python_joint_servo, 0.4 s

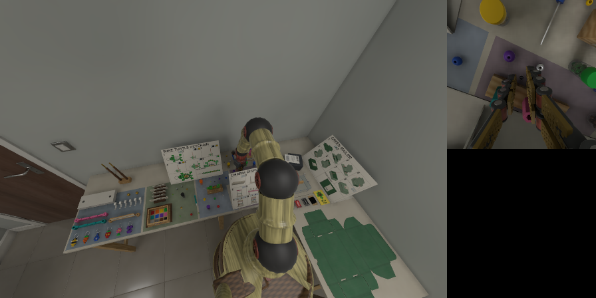R joints 16 42 46 71 -1 21 144, 575 -154 39, -1 0 -100, 36 -93 0, 16. Torso joints 427. Base. Camera 51 164 1111, 58 -20 -79, -33 -94 0
arm.servo_j([0.275, 0.729, 0.811, 1.233, -0.013, 0.368, 2.516])
arm.gripper.move(0.016)
torso.move(0.427)
base.move(0.000, 0.000, 0.000)

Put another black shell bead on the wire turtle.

arm.servo_j([0.274, 0.768, 0.809, 1.205, -0.013, 0.359, 2.516])
